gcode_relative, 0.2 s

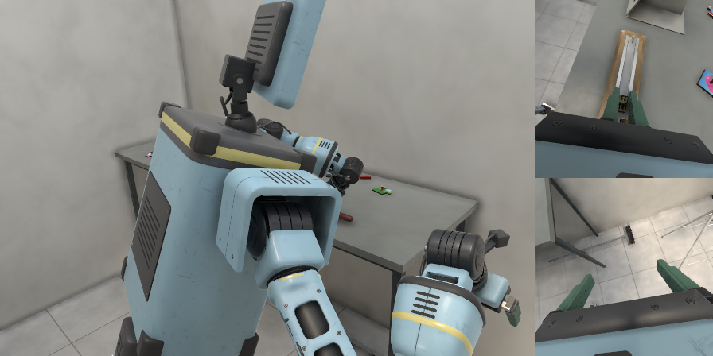R 399 -390 172, 58 16 -79, 27 -96 0, 110. L 514 396 52, -23 64 -73, 94 35 1, 16. Base. Camera -200 -825 701, 36 86 -36, 91 -41 -6

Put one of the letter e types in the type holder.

T2 G91 G1 X-0.2 Y-0.2 Z-5.2 A0.0 B0.0 C0.0 S8.1
